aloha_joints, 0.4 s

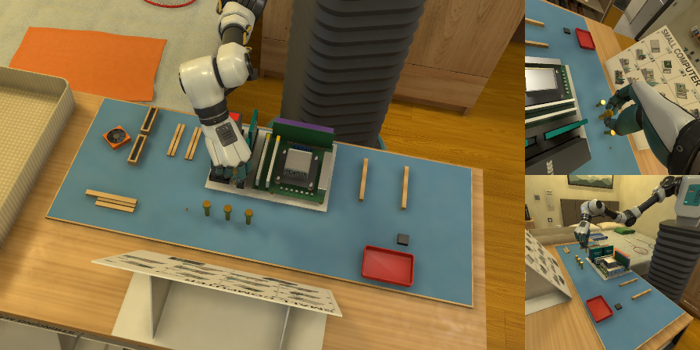R joints 34 32 76 48 -80 -31, 561 -421 146, -2 0 -100, 91 42 -2, 11, tips 15 33 124, 24 61 125, 7 58 126, -11 42 58, -22 41 52. Torso joints 454. Base. Camera 1211 -505 1113, -54 12 -83, 15 99 5
[0.585, 0.567, 1.319, 0.831, -1.405, -0.536, 0.11, 0.015, 0.033, 0.124, 0.024, 0.061, 0.125, 0.007, 0.058, 0.126, -0.011, 0.042, 0.058, -0.022, 0.041, 0.052, 0.454, 0.000, 0.000, 0.000]

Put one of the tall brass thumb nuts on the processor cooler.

[0.659, 0.513, 1.289, 0.912, -1.565, -0.784, 0.00, 0.015, 0.039, 0.122, 0.023, 0.058, 0.124, 0.007, 0.056, 0.125, -0.011, 0.042, 0.059, -0.021, 0.040, 0.053, 0.454, 0.000, 0.000, 0.000]
